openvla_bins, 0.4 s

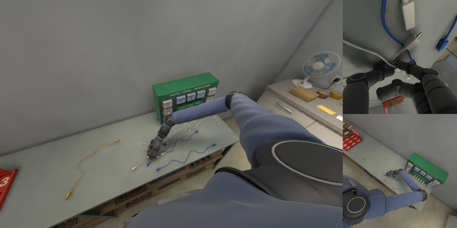R -179 339 913, -50 84 24, 29 41 -86, 0, tips 0 -24 168, 15 2 172, -15 -25 119. Base. Head -24 47. Camera 926, 0 -68 -73

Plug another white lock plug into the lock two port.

128 110 109 128 128 128 0 128 128 128 128 128 128 128 128 128 128 128 128 128 128
